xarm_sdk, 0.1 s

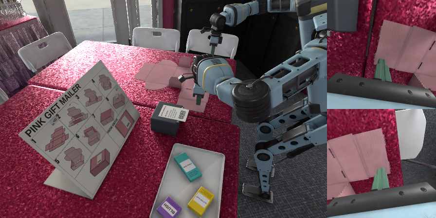R 523 -249 42, 0 5 -100, 12 -99 -5, 0. L 463 259 43, 0 -5 -100, 14 -99 5, 0. Base. Camera 299 1027 669, 31 -69 -66, -91 -40 -1
right.set_servo_cartesian([523.4, -249.4, 41.7, -177.2, -0.3, 6.8])
right.set_gripper_position(0)
left.set_servo_cartesian([462.6, 259.2, 42.8, 177.1, 0.3, 7.8])
left.set_gripper_position(0)
base.move(0.0, 0.0, 0.0)

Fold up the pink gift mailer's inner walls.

right.set_servo_cartesian([555.2, -275.7, 23.1, -179.9, -0.3, 6.8])
left.set_servo_cartesian([486.1, 293.8, 23.6, 179.5, 0.5, 7.8])
left.set_gripper_position(3)
base.move(-0.2, 0.0, 0.0)
